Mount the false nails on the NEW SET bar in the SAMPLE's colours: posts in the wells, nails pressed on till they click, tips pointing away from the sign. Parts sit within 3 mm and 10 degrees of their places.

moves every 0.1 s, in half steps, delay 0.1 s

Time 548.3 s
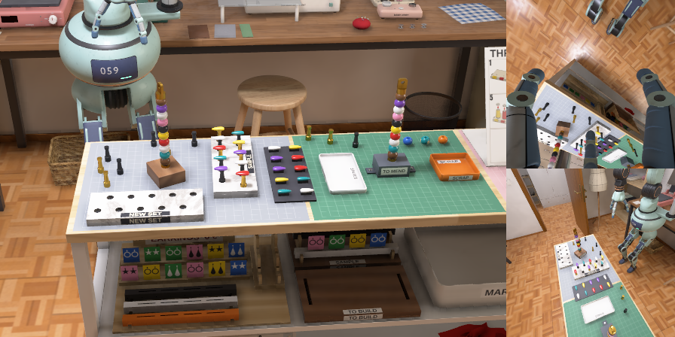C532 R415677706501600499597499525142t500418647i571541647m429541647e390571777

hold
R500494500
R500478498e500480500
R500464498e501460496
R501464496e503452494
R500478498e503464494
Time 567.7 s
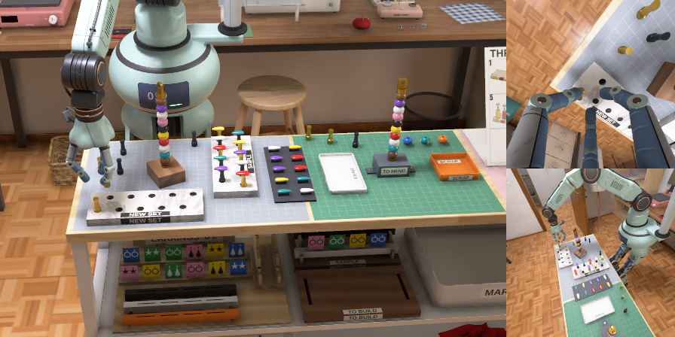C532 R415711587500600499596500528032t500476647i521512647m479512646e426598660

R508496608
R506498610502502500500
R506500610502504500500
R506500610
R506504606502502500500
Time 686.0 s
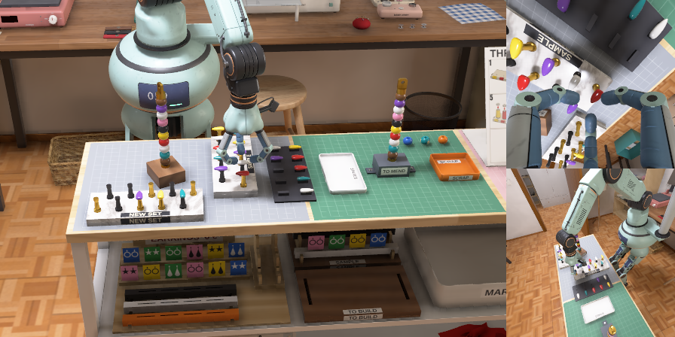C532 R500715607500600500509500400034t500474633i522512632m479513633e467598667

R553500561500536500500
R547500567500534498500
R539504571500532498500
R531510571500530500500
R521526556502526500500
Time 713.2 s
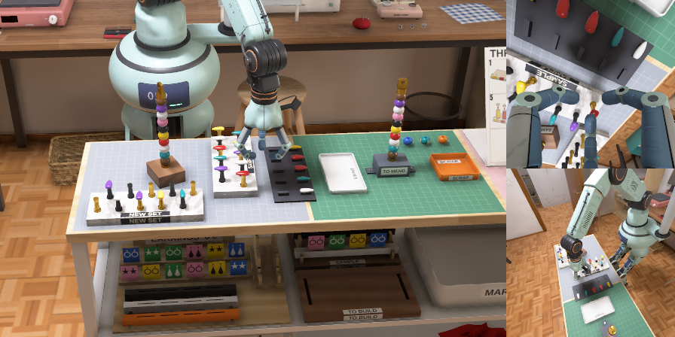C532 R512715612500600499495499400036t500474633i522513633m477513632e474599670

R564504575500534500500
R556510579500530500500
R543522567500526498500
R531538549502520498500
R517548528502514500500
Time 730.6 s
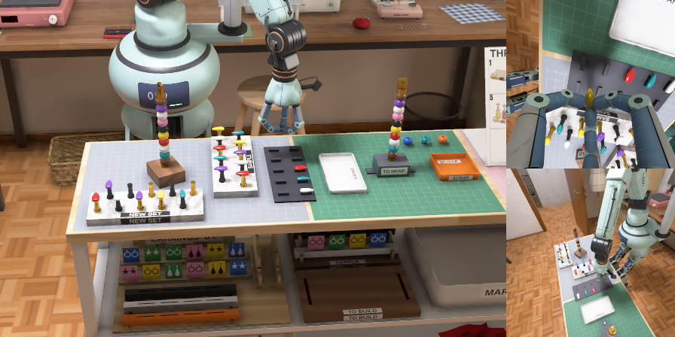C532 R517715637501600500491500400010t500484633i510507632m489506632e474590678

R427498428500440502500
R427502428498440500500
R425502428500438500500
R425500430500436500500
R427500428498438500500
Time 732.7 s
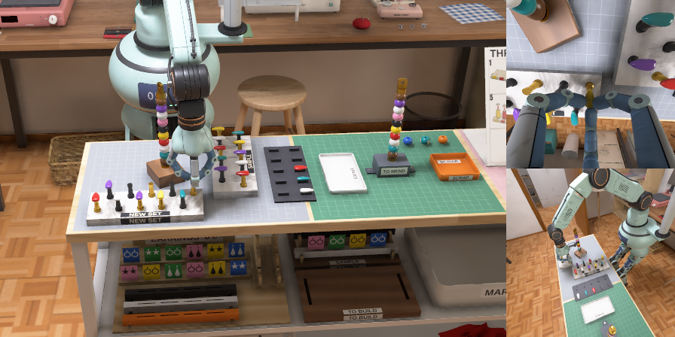C532 R469721589500600500593500463010t500484633i510507632m489507632e452606656

R498510500
R500506500
R500504500
hold
hold
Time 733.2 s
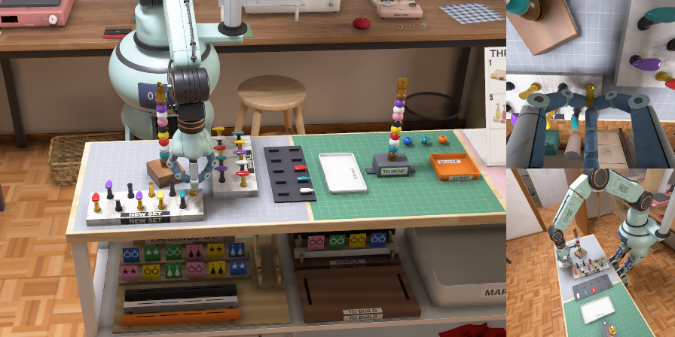C532 R468723589500600500592500460010t500485632i509507632m490507632e452607655

R500502500t500501499i499498499m501500500
R500504500t500500501i499500500m500500501
Rt500498500i502501500m498501500
Rt500495500i504502500m496502500
Rt500495500i505502500m495503500
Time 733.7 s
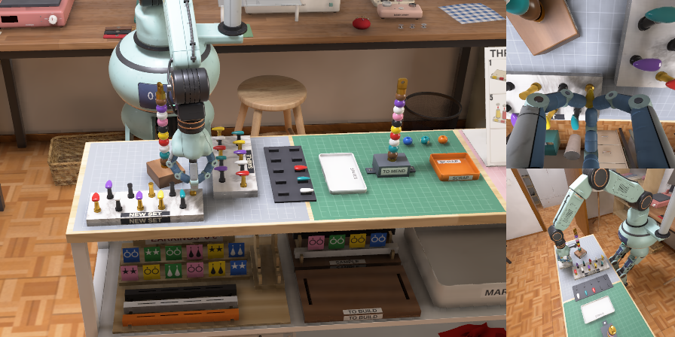C532 R468723589500600500592500460012t500484632i510507632m489508632e452607655

R500500500
R500492500t500500501i504502500m497501500
R500486502t500501500
R498488506
R498494508
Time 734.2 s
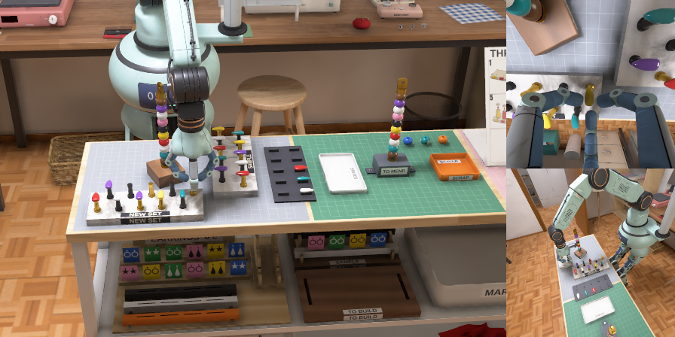C532 R468722590500600500592500460022t500480633i516510632m484510632e452606656

R498496506i501500500m499500501
hold
hold
hold
R500500502t500505500i496497500m504497500
R498498504
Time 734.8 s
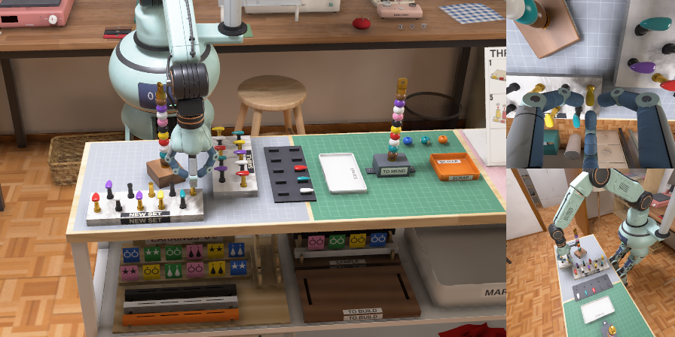C532 R468721591500600500592500460022t500481632i516510632m484509633e452605657

Rt500505500m505497500
R500500500498502500500t500504500i496498500m505497500
R500500500t500504500i496498500m505498500
Rt500504500i496498500m505497499
Rt500504500i496498500m505497499
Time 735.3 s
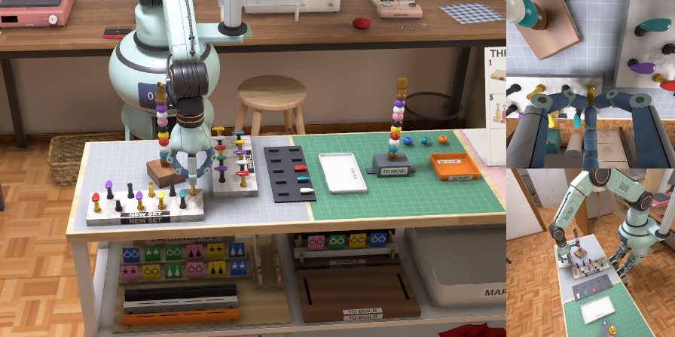C532 R468721591500600499591500460006t500489632i510506633m491505633e451604657

Rt500504500i496498500m505497500
R500506500t500504500i496498500m504498500
R500514500t500505500i495497500
R500516500t500502499i497498498m503498498
R500520500t500506495i491495493m509495493
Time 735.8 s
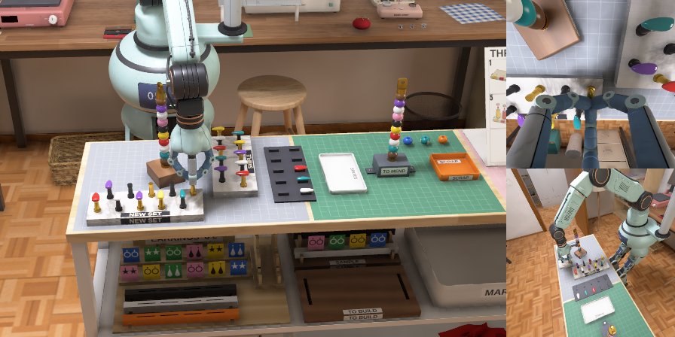C532 R468721591500600499591499460000t500492633i507504634m494504633e451605657

R500526500t500514488i481489482m519489482
R500530500t500521483i474485472m525485472
R500528502502502500500t500521483i474485472m526485472
R500524502502504500500t500520484
R500512502
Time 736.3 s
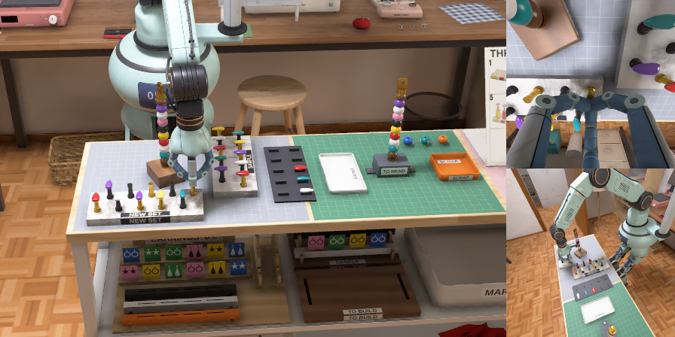C532 R468722591500600499591499458000t500494630i506503631m495503630e451605656

R500500502
R500500502
hold
Rt500520482m526485470
R500502500
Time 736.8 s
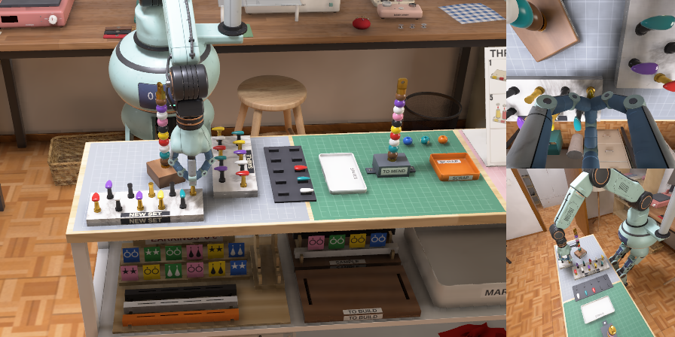C532 R468722591500600499591500458000t500494631i506503632m495503632e451605657

R500500500t500519483m525485471
R500494500t500512489i482490481m518489481
R500488500t500495499i499500495m500500495
R504480500500502500500t500484501i513508500m486508500
R512474502500508500500t500483503i514509502m484509502
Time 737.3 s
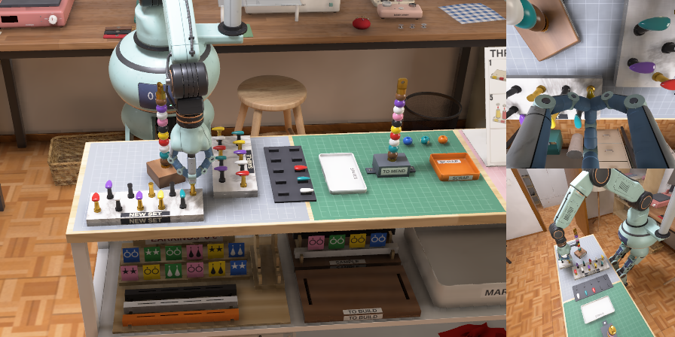C532 R468719591500600500590500457003t500489630i508504630m493504629e451603658

R534476509500518500500t500487502
R562484517500532502500
R585490526500550502500i503502500
R599496528500562500500
R603500530500570500500
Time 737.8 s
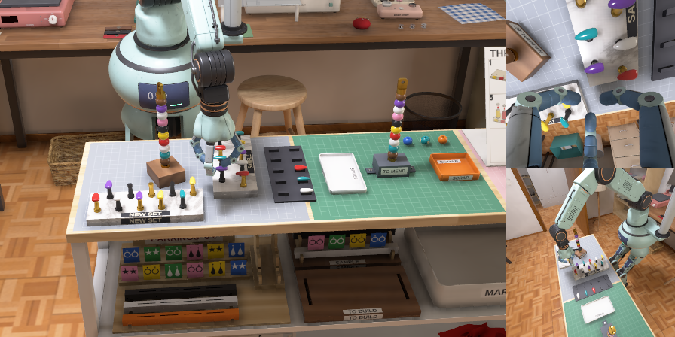C532 R486715597499600500568500427031t500476632i520512633m480512633e460601661

R601500530500576500500
R601500528498578500500
R599502528498576500500
R601504528498576498500
R599510528500574498500
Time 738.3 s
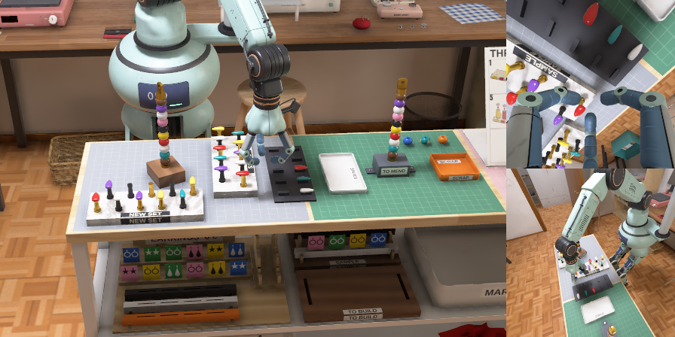C532 R515716605499600499503499400032t500476632i521512632m480512633e474605665

R587522526500564498500
R572536521500552500500
R548546515500540500500
R522550506498526498500
R508540502498514498500
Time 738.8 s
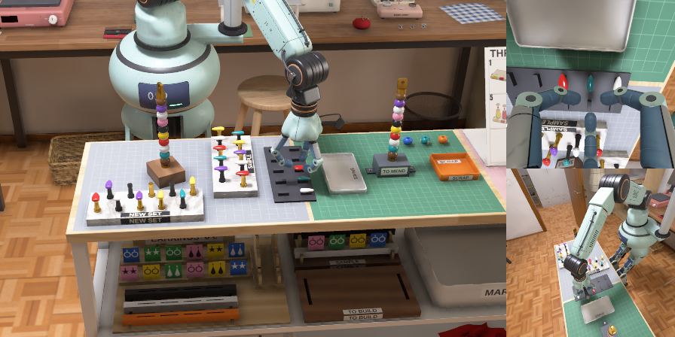C532 R531726610499600500459500409032t500476632i521512632m480512633e485616665

R502528500
R500518500
R500512500
hold
R500502500
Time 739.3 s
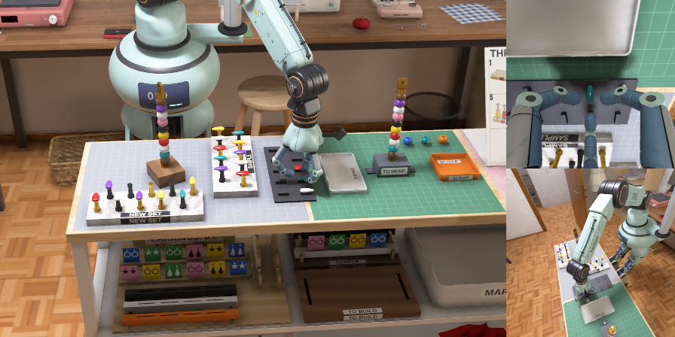C532 R532730610500600500457500410032t500476632i521512632m480512633e486618664

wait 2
R500508500t500506500i496498500m504498500
R500516500502498500500
R500514500t500505500i496498500m505498500
R500508500t500504500i496498500m505497500
Ri496498500m504497500
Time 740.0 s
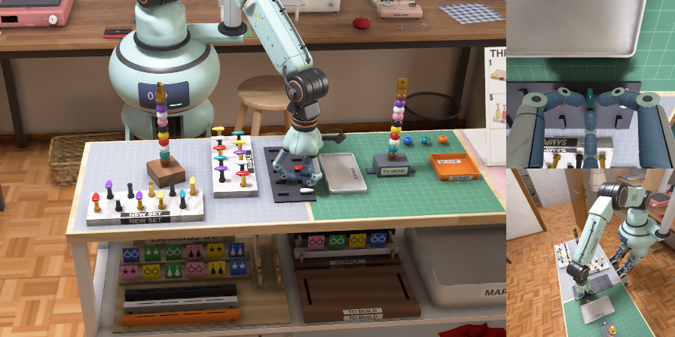C532 R532733610500600501458500409022t500482632i517510632m484510633e486621664

Rt500503500i496498500m504497500
Rt500504500i496497500m505497500
Rt500504500i496497500m505498500
Rt500504500i496497500m505497500
R500498500t500500499i499499499m502499498
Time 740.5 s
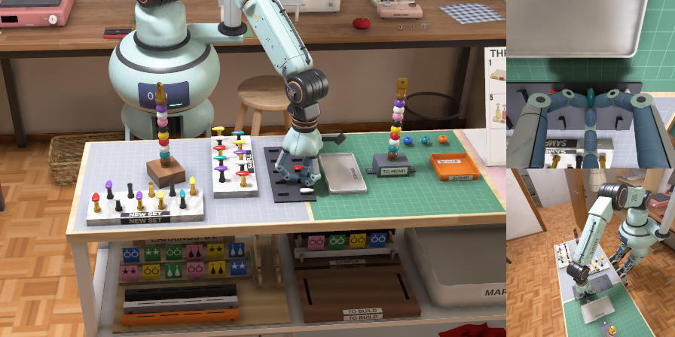C532 R532733610500600500458500409011t500486633i512507633m490506633e486621664

R500494500t500502497i496498496m504498496
R500492500t500503497m504497496
R500490500t500504498i496497497
R500490500
Ri496497498
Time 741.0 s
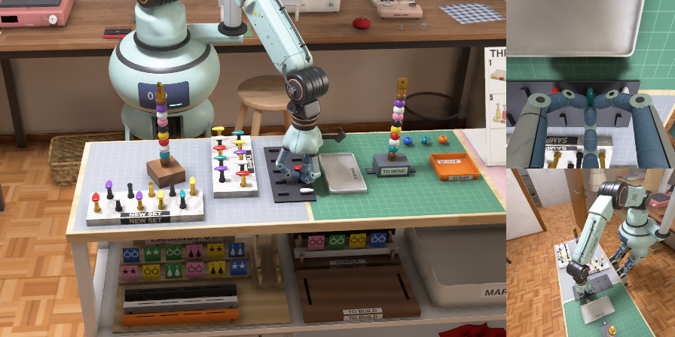C532 R532731610500600500458500409008t500487632i511506632m491505632e486619664

Rm504498498
hold
hold
R498480498500496500500m503499498
R496458496500492498500t500503498
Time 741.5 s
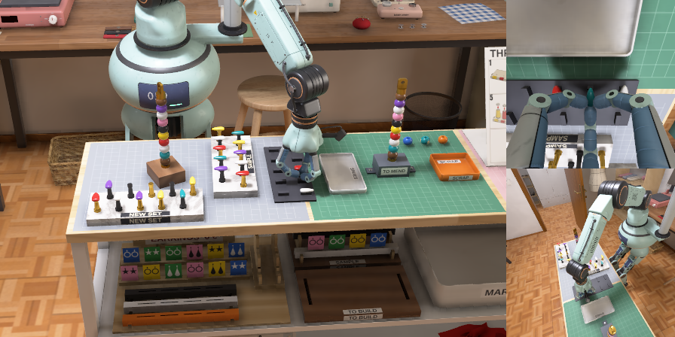C532 R531730610500600501458500409008t500487632i511506632m491505632e485618664

R484442486500486498500i497498498m502499499
R470442475500482500500
R451452457500476500500
R435466443502472500500
R427484436502468502500m501499499
